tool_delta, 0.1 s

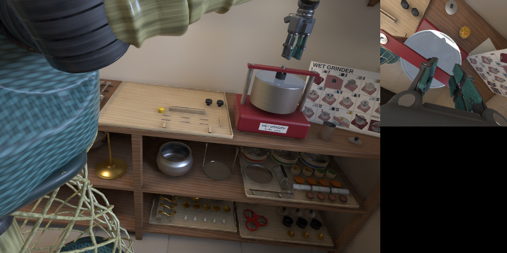R 459 245 1024, 0 100 0, 97 0 26, 37. Base. Camera 581, 5 54 84, 100 -10 0

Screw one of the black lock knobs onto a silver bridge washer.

R531459504501500481504 B500500500
